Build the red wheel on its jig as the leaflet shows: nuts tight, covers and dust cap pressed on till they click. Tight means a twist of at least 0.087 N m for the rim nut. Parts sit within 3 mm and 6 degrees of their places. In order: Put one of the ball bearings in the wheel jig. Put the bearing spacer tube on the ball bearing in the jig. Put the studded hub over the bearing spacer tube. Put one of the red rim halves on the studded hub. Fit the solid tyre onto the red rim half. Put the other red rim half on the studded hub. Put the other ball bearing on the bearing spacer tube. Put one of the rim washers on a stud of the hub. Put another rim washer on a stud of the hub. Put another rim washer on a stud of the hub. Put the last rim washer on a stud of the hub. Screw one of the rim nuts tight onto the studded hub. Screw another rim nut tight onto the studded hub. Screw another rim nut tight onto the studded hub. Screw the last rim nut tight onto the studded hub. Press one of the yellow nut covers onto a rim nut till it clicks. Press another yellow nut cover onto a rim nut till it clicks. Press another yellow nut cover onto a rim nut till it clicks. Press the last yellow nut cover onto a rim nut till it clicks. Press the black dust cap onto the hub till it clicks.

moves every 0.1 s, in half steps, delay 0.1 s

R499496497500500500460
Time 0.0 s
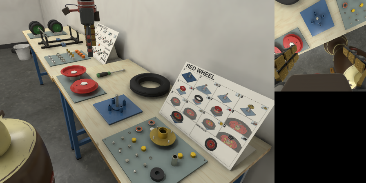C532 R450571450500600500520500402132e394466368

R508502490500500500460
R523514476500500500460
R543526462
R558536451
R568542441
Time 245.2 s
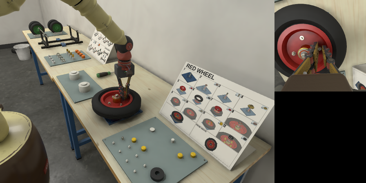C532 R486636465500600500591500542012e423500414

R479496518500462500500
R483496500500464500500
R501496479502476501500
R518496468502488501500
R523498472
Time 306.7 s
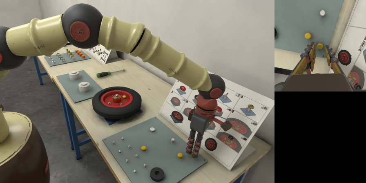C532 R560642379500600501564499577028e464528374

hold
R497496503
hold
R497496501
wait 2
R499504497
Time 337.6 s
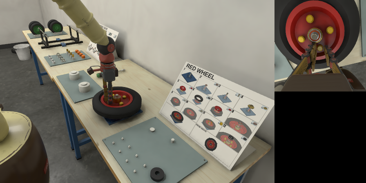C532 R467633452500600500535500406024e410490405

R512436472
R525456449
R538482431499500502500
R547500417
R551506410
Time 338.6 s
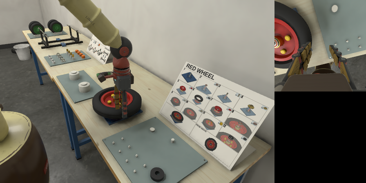C532 R488626416500600501534501406058e414486388

R551514406
R551512406
R549514405
R551514406
R551514406
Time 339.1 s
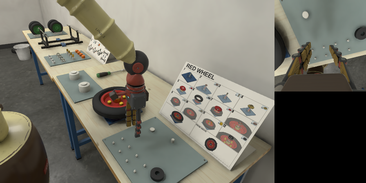C532 R501630391500600501534501406058e423490379

R553514406
R551514406
R550514407
R549512411
R542514424
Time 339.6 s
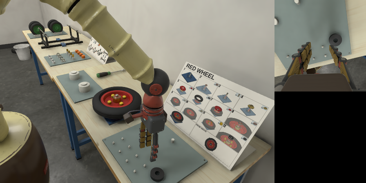C532 R515634367500600501534501406058e434497369

R532518439
R517528464
R507532486
R501522498
hold
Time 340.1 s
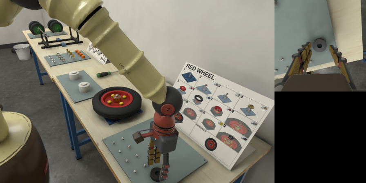C532 R522641355500600501534501406058e442504362

hold
hold
hold
hold
R499496504
hold
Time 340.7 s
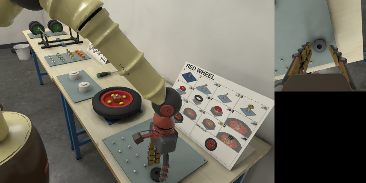C532 R522642355501600500534500406058e442504362

hold
hold
R497506501
R497514501
R497520501
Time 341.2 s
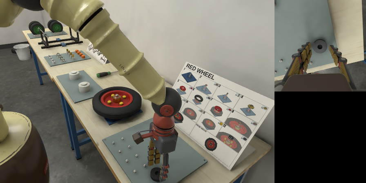C532 R522643356501600500534500406058e442504362

R497518501
R497510501
hold
hold
R496496501500500500482
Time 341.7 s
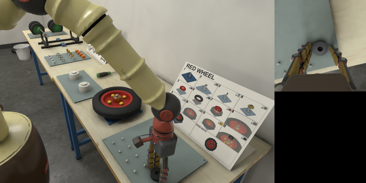C532 R522646356501600500534500406058e444506362

hold
R498498499
hold
hold
hold
R497496501
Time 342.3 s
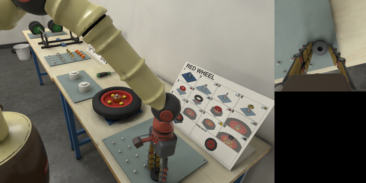C532 R522646356500600500534500406049e444506362

hold
hold
hold
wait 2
R496476505
R493458513
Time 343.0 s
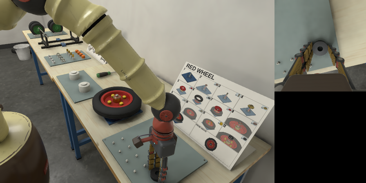C532 R522646356500600500534500406048e444506362

R484452533
R472464554
R465472575
R460474588
R457474595
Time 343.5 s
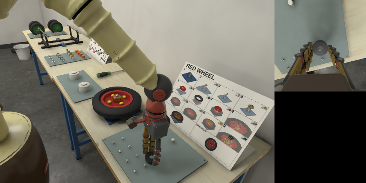C532 R516637369501600500534499406048e437499368

R456474595502502501500
R456474593
R456474593
R456474593
R457474591
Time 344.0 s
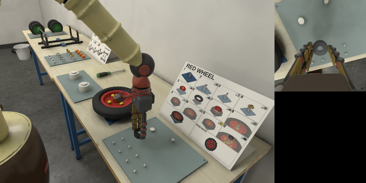C532 R505631395501600500534499406048e427493379

R457474591
R457474591
R457476591
R457476591502502501500
R456476593
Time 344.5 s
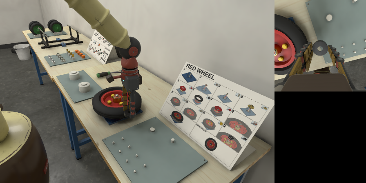C532 R494625419501600500533499406048e419489389

R456476593
R457478591
R459478591
R460480588
R462482582
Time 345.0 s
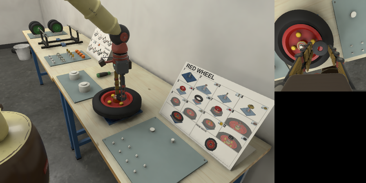C532 R482619444501600500533499405048e412487398

R468490567
R475502551
R486518527
R494528511
R497520501
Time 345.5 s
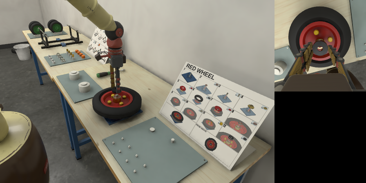C532 R476621459501600500533500405048e410488405

hold
Re512500508
hold
hold
R499506496
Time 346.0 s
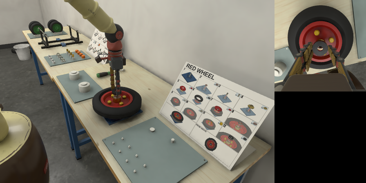C532 R476623459501600501533500405048e411489406

R499512496
R499518496
R499520497
R497522497
R497520497
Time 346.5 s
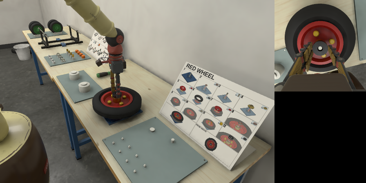C532 R476628459501600500533500405048e414491408

R497514497
R499510497
R499510497
R499514497
hold
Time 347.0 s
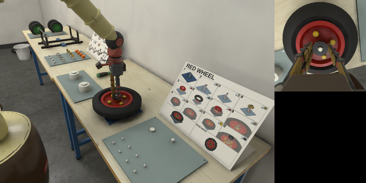C532 R476630459501600501533500405048e414492408

hold
hold
R499504497
R499500497
R497498497
R497496497
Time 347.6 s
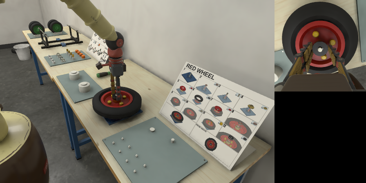C532 R476631459501600500533500405048e415493409

hold
hold
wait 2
R496496494
hold
hold
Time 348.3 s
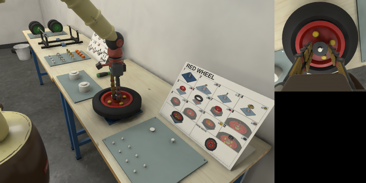C532 R476631459501600501533500405048e414492408

R496496494499500502515
R496496494499500502508
hold
hold
hold
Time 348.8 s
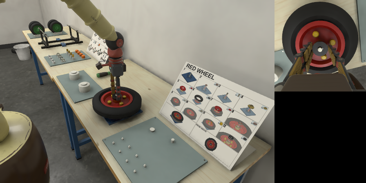C532 R476631459501600501533500405050e414492408

hold
hold
hold
hold
R499496497
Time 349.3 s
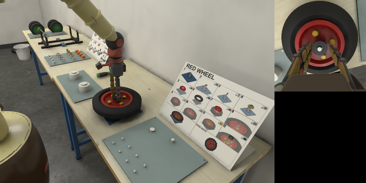C532 R476631458500600500533500405056e414492408

hold
R499484497
R499462497
R497436497500500500534
R494418494
R482414485
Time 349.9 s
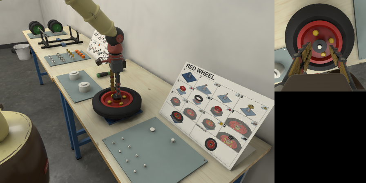C532 R476624458500600500533500405056e412489406

R466418471
R450432457
R436446447
R431456443
R433462444
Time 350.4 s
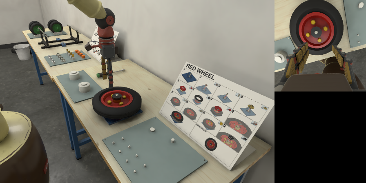C532 R466605450501600501533501405080e397479394

R443468452
R456476463
R473484475
hold
hold
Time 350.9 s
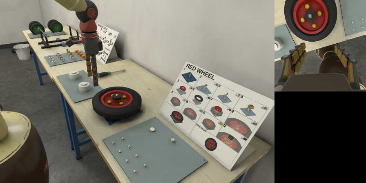C532 R453598439501600501533501405090e383474383

R499498497
R497496497
hold
hold
hold
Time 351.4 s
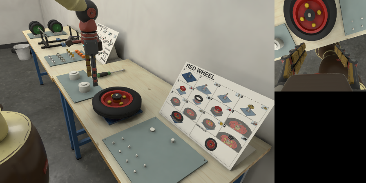C532 R453598439500600500533500405090e383474383

hold
hold
hold
hold
hold
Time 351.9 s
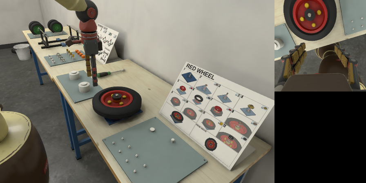C532 R453598439500600500533500405090e383474383

hold
hold
hold
hold
